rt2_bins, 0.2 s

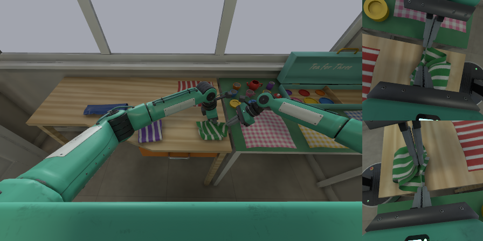R 593 -260 770, 0 61 -79, 100 0 0, 2. L 596 -179 793, -1 -35 -94, -100 0 1, 2. Base. Head 0 52. Camera 131 -3 1395, 61 0 -79, 0 -100 0

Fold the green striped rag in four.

0 128 128 128 128 128 128 255 128 128 128 128 128 128 242 128 128 128 128 128
